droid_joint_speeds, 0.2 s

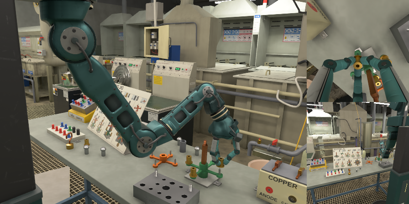R joints 21 26 100 -25 -94 -147, 498 -209 96, 0 0 -100, -46 89 0, 13, tips 0 -15 152, 13 8 151, -13 7 151. Torso joints 718. Base. Camera -225 -583 491, 70 68 -24, 70 -71 1

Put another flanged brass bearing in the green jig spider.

[-0.02, -0.01, -0.02, -0.04, 0.02, 0.01, 1.00, 0.000, 0.000, 0.000, 0.002, -0.002, 0.008, -0.005, -0.005, 0.001, 0.000, 0.000, 0.000, 0.00]
